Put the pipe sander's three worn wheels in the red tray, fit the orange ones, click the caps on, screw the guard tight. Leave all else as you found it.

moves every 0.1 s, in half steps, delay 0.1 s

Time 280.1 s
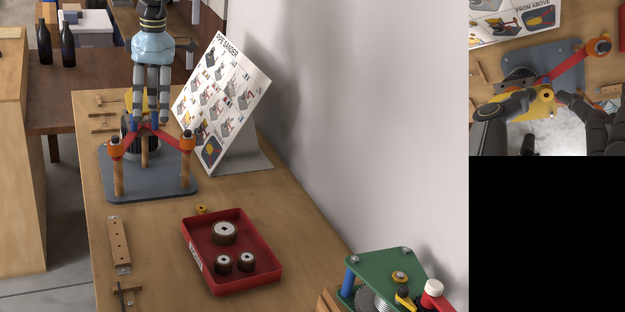C530 R460630537501600500518500402034t500470676i530623659m500527678r470621660e379494488

R500500500499400503500
R500500500498402501500
R500500500500402500500i500501499
R500500500500402500500
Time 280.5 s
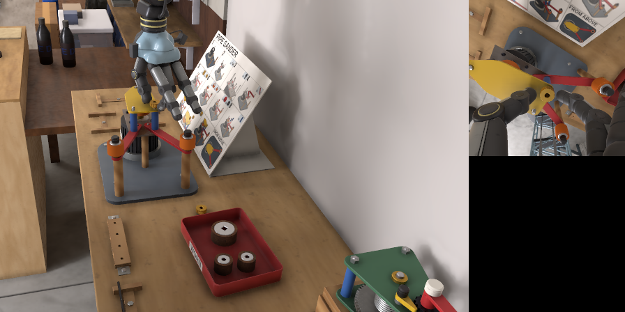C530 R460630537500600500578500438034t500470676i530623658m500527678r470624657e386492482

R502500499500404500500
R500500500500404500500
R497498499499404503500
R499498498499406503500
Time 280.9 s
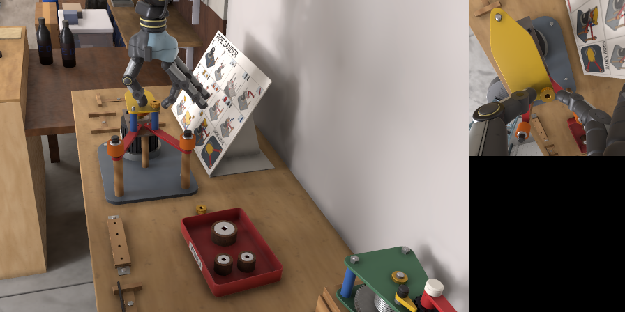C530 R460630537501600500600499504034t500470676i530623659m500527678r470624657e391490477

R502500499500406500500
R500500500500406500500
R500500500500406500500
R500500500500406500500
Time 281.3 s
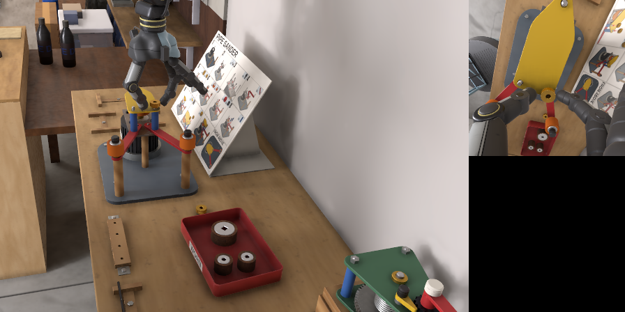C530 R459630537500600500575500566034t500470676i530623659m500527678r470624657e396489472

R500500500499404503500
R500500500498404501500e520500487
R500500500500406500500
R498500501500406500500
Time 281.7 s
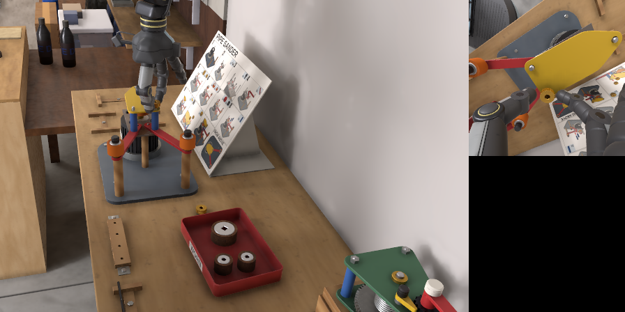C530 R460630537500600500516500599034t500470676i530623659m500527678r470624657e401489469

R500500500500406500500
R502502499499406503500
R500500500499406503500
R500498500500404500500
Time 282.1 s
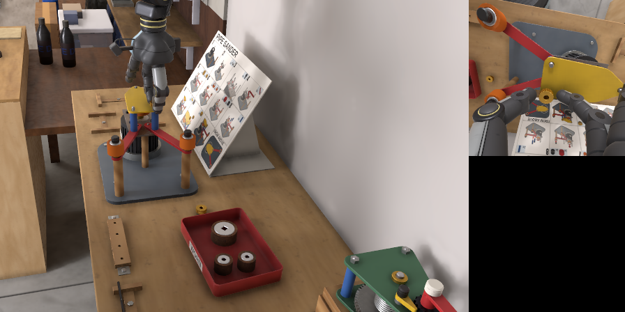C530 R460630537500600500450500586034t500470676i530623659m500527678r470624657e405489465

R500498500500404500500
R500500500500406500500
R500500500500406500500
R500500500500406500500
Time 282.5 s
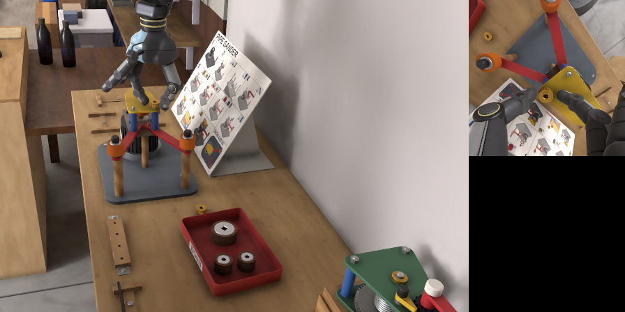C530 R460630537500600500406500535034t500470676i530623659m500527678r470624657e410489461

R500500500500406500500
R500502500501406502500
R499500498499404503500
R499500498498404501500e523506484
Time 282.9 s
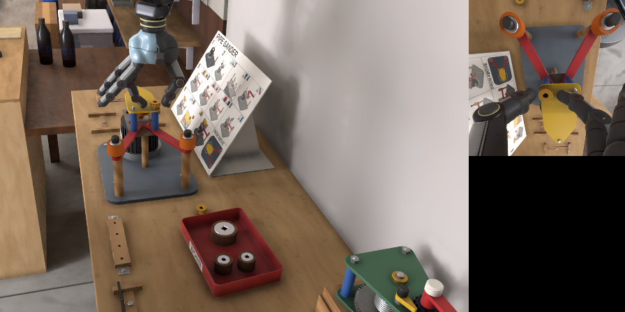C530 R460630537500600500406500467034t500470676i530623659m500527678r470624657e415490457

R501500502500408500500
R499500503500422500500
R502500499500438500500e536510474
R499500498500464500500
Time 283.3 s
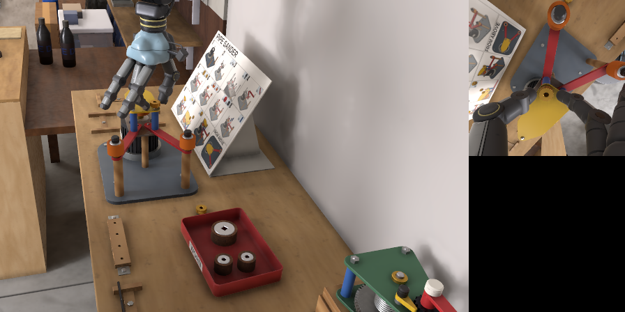C530 R460630537500600500442500419034t500470676i530623659m500527678r470624657e420492454

hold
hold
hold
R502500499
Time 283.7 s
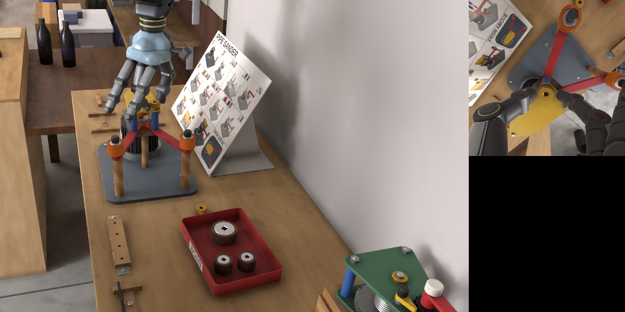C530 R459630537500600500451500413034t500470676i530623659m500527678r470624657e424493451

R502500499
R502500499
hold
hold
hold
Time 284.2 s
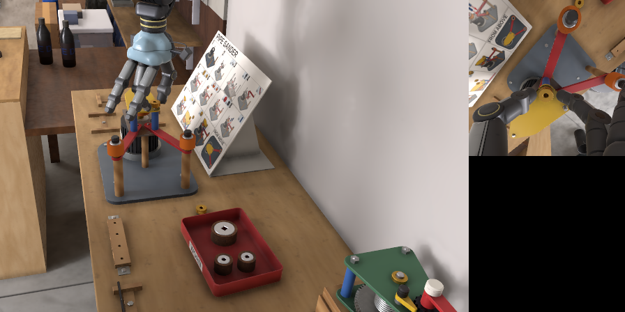C530 R460630537500600500451500413034t500470676i530623659m500527678r470624657e424493451

R500500500500504500500t500502500m500498500e508504494
R500502500500506500500t500506500m500495500e512506492
hold
R500500500500502500500t500506500m500495500
Rt500501500m500495500
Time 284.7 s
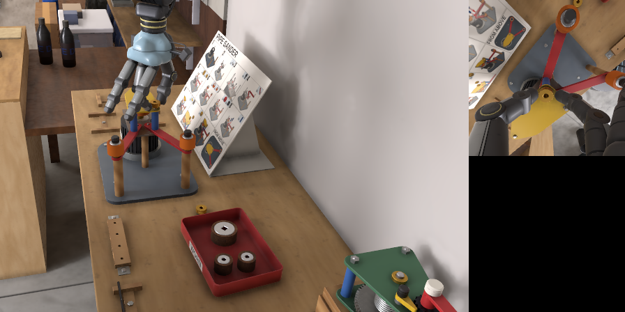C530 R460630537500600500448500414026t500474676i530623659m500523678r470624657e425493450

R500500500501504502500t500503499i500501499m500496499
R500500500501524502500t500511496i500498501m500486494r500495504
R500500500500548500500t500519492i500495504m500475488r500493506
R500500500499572498500t500522491i500492506m500471486r500492506
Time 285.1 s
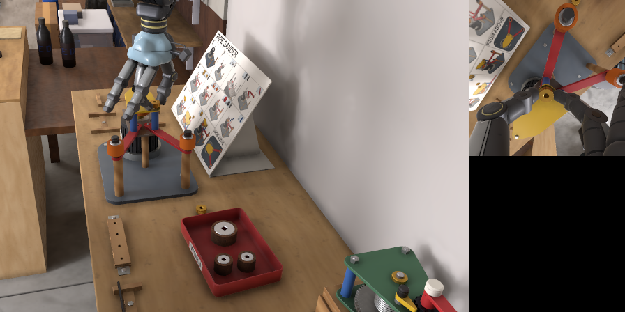C530 R460630537500600500443500418022t500475676i530622660m500520678r470623658e425493450

R500500500499588498500i500493505r500492506
R499498498500596500500i500496503m500471487r500492506
R499498498500598500500i500499501r500492505
R499498498500600500500i500501499r500492505
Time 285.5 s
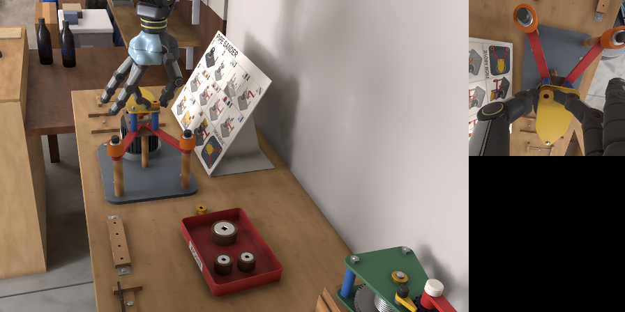C530 R460630537500600500407500464020t500476675i530608670m500519677r470614666e420492454

R499498498500600500500r500492505
R499498496499598498500r500492505
R498498497499598498500i500496502r500492505
R498498497499598498500i500494503r500492504
